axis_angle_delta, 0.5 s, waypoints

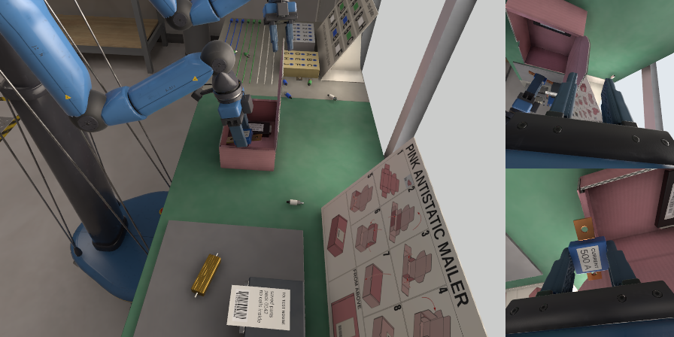R 495 -124 134, 24 -1 -97, 5 100 0, 45. L 587 191 228, 16 -62 -76, 97 24 1, 36. Base. Camera 569 -814 731, -5 69 -72, 100 8 1

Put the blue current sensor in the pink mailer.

right position: 1.1 10.2 -3.4; rotation: -0.03 0.84 0.53 5.8; gripper: 3.6
left position: 0.0 0.0 0.0
base: 0.0 0.0 0.0
